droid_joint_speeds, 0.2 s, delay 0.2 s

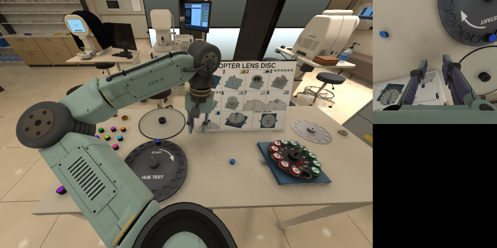R joints -57 107 62 121 -120 -103 -56, 574 -54 94, 0 0 -100, 27 96 -1, 35. Torso joints 549. Base. Camera 238 -2 433, 72 -2 -69, -3 -100 0

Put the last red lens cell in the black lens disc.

[-0.33, -0.04, 0.11, -0.33, 0.19, -0.08, 1.13, 0.71, -0.008, 0.000, 0.000, 0.00]
